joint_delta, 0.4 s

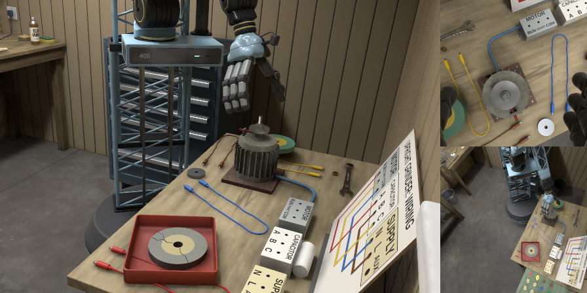R joints -16 20 1 128 14 8 69, 638 194 244, 39 16 -91, 42 -91 2, 148, tips 0 -87 176, 30 84 178, 0 85 178, -30 84 178. Torso joints 565. Base. Camera 1642 -234 575, -87 28 -40, 28 96 7

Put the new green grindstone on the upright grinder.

R462467554544492509474499t500501500i500500500m500500500r500500500 B500500500
